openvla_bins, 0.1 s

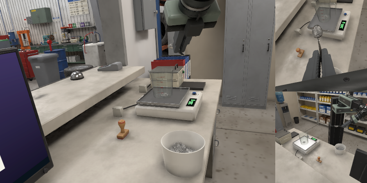R 112 -121 564, -2 39 92, 99 -12 7, 6. Camera 450, -9 -95 -30

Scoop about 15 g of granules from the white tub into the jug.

124 123 145 128 135 130 0
